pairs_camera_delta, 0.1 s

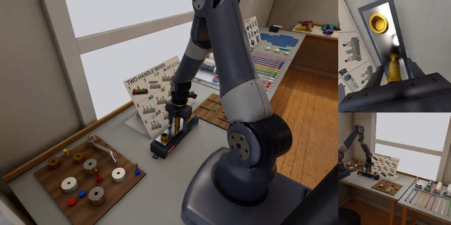R 39 60 875, -3 79 61, 81 38 -45, 66. Base. Camera 655, 3 -79 -61

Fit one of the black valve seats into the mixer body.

position x=+1 y=-18 z=-13 rotation rx=+0.1 ry=+0.0 rz=+0.0 | base forward=+0 left=+0 turn_left=+0.0
